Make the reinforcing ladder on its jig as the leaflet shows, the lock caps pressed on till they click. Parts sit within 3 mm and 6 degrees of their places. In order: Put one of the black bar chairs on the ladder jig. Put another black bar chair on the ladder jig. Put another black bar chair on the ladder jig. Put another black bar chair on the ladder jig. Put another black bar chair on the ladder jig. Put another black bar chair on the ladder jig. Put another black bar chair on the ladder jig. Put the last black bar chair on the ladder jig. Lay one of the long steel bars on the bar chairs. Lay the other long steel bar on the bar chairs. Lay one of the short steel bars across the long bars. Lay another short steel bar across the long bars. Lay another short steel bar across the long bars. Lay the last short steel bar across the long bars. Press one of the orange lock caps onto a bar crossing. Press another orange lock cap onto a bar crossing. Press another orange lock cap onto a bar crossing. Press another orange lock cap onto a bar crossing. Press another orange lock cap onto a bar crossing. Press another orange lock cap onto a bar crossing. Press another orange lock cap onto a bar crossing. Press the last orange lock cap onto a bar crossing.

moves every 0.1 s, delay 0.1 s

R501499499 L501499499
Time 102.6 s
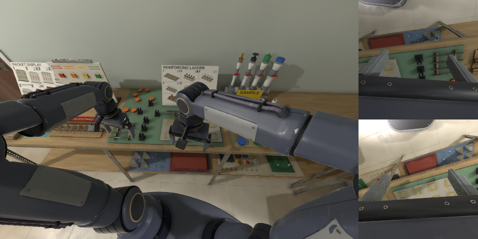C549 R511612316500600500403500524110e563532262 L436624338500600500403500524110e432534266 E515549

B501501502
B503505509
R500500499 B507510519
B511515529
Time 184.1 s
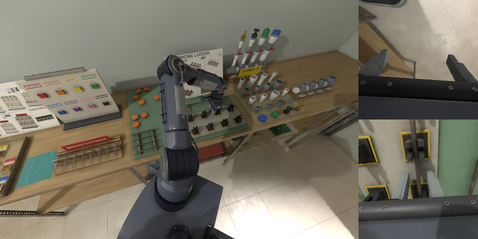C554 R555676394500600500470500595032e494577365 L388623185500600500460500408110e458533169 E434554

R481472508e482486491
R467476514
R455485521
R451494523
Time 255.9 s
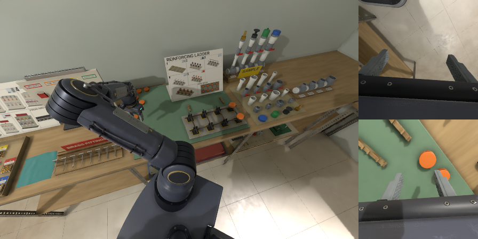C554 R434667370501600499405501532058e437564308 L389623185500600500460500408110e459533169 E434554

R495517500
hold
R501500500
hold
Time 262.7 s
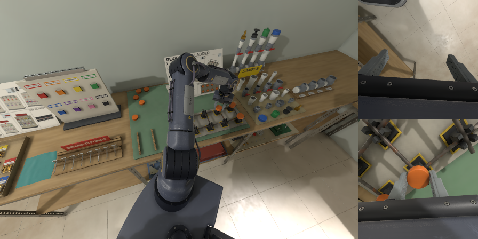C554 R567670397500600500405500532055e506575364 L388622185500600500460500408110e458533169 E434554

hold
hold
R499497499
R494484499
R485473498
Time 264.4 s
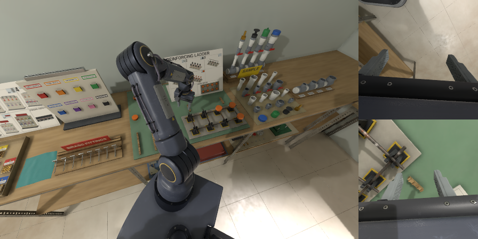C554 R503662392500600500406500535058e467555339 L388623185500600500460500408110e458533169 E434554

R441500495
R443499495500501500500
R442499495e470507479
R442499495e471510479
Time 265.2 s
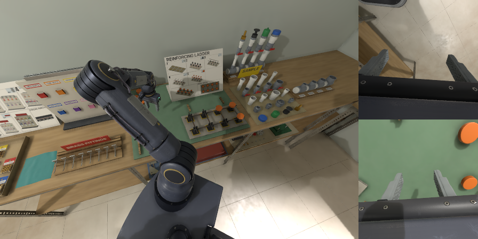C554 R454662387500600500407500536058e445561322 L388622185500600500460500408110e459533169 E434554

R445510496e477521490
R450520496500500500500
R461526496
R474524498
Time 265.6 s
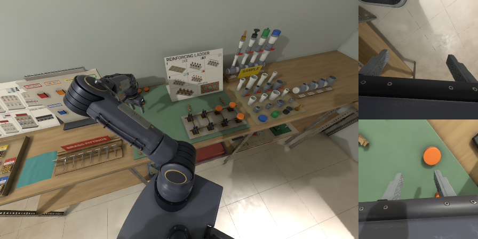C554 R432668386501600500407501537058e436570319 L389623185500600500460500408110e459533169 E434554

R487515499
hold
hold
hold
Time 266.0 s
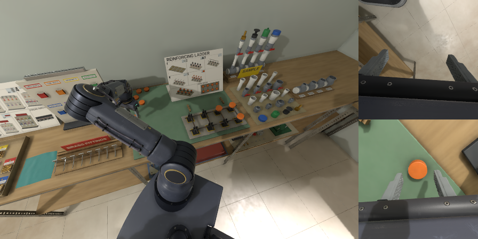C554 R427673385500600500407500537058e435573319 L389623185500600500460500408110e459533169 E434554

hold
R501507500
R501514500
R501518500
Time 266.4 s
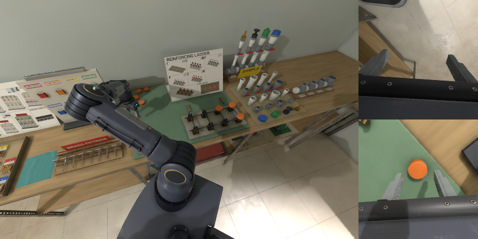C554 R427675385500600500407500537058e434575320 L389623185500600500460500408110e459533169 E434554

R501517500
R501514500
R501510499
R501505500
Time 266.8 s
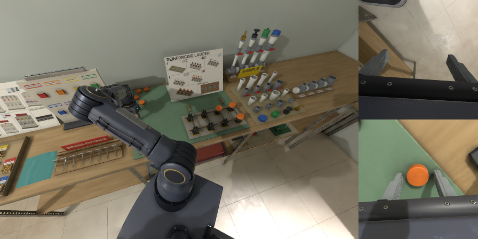C554 R427682385500600500407500537058e434578322 L389623185500600500460500408110e459533169 E434554

hold
hold
R500499499500501500460
R501499499500501500460
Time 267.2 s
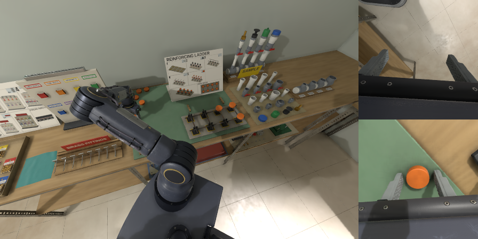C554 R427683385500600500407500537058e433578322 L389623185500600500460500408110e459533169 E434554

R501499500500500501460
hold
R501499500500500500460
R500500499500500500490e497504498
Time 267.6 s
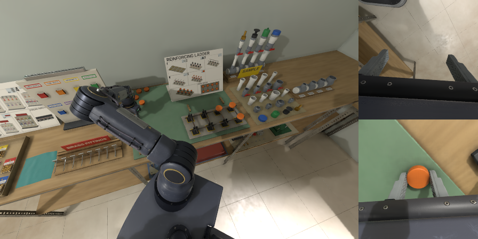C554 R427683385500600500407500537040e434578322 L389623185500600500460500408110e459533169 E434554

R500497499500500500490
R502483500500500500490
R505466500
R517457498
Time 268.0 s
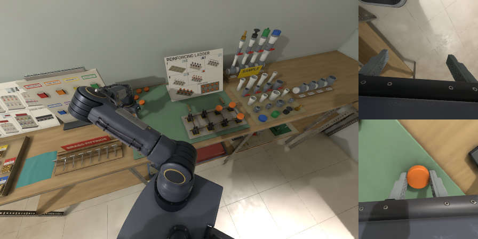C554 R428676385500600500407500537040e435574320 L389623185500600500460500408110e459533169 E434554

R530459497
R545472496e517473497
R553487495e517479502
R559496494e519482507
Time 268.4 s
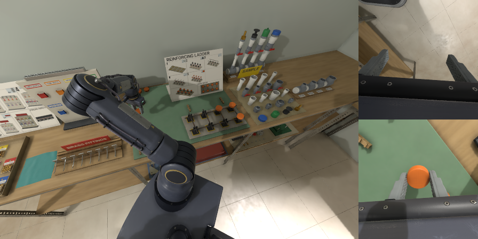C554 R444664384499600500407499537040e442562319 L389623185500600500460500408110e459533169 E434554

R560498494e521483511
R559499494e522485513
R561499494e524486515
R558500494
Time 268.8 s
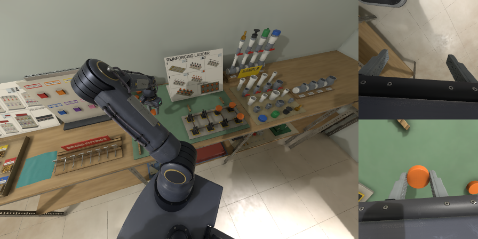C554 R468664382499600500407499537040e451555324 L388623185500600500460500408110e458533169 E434554

R560499494
R559499494
R559499494
R559500494e528496518
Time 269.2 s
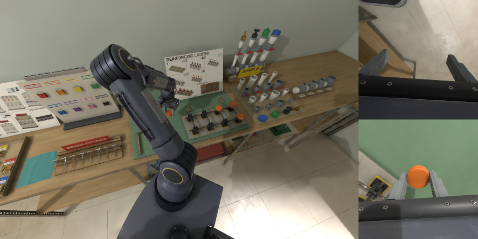C554 R492664380499600500407500537040e464551331 L388623185500600500460500408110e458533169 E434554

R559500494
R558499494
R558499494
R559499494
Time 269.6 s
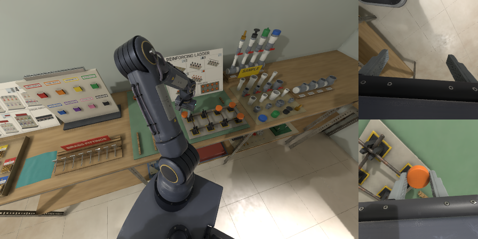C554 R516664378500600500407500537040e477549339 L388622185500600500460500408110e458533169 E434554

R560499494e530506520
R558499494
R559500494
R557500494
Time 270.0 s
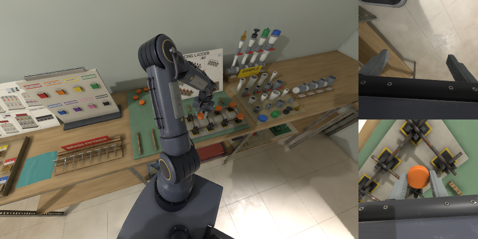C554 R540664376500600500407500537040e490553347 L388623185500600500460500408110e458533169 E434554

R559500494
R558503494e532520520
R556505494
R548506495
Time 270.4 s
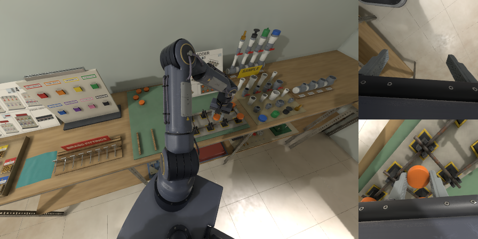C554 R564665374500600500407500537040e504560355 L388623185500600500460500408110e458533169 E434554

R538505495
R521503497
hold
hold
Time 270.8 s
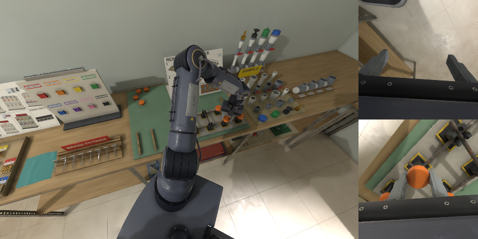C554 R574667373500600500407500537040e511565358 L388623185500600500460500408110e458533169 E434554

hold
R500500499
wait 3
R499500499
hold
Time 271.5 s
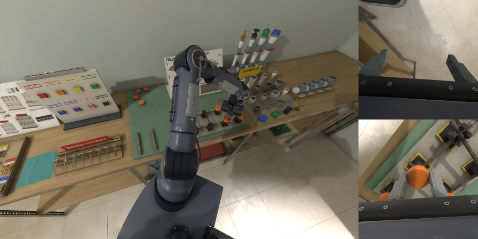C554 R574667373500600500407500537040e511565358 L388623185500600500460500408110e458533169 E434554

hold
hold
R501503500
R501506501
R501507501
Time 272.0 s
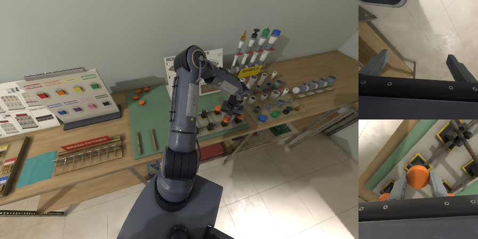C554 R574669373500600500407500537040e511566359 L388623185500600500460500408110e458533169 E434554

R501506500
R501506499
R500507499
R500506499
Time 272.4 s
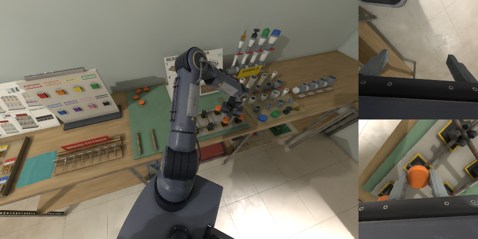C554 R575670374500600500407500537040e512567360 L388623185500600500460500408110e458533169 E434554

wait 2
R500503499
R500501499500500500518
R500500499
hold
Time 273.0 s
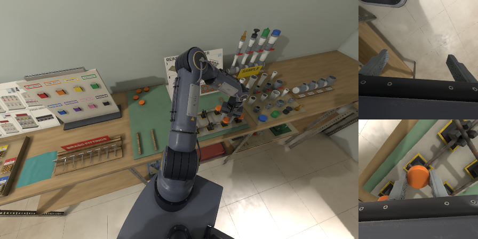C554 R574670374500600500407500537040e512567359 L388623185500600500460500408110e458533169 E434554

hold
hold
hold
R499497500
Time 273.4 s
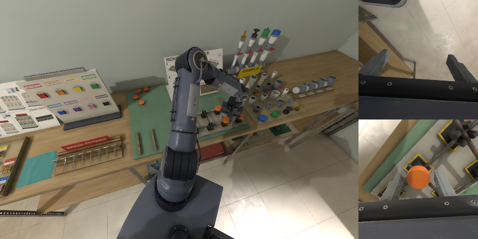C554 R574671374500600500407500537058e512567359 L388623185500600500460500408110e458533169 E434554

R494485501
R486474504e483483490
R470477509500499499500e473481488
R454489515e467483488
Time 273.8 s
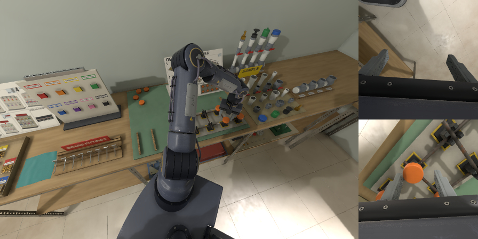C554 R568663376500600501407500537058e506561356 L388622185500600500460500408110e458533169 E434554

R446497518500499500500e466486489
R444499518500499501500e467489489
R445500517
R445500518500499500500
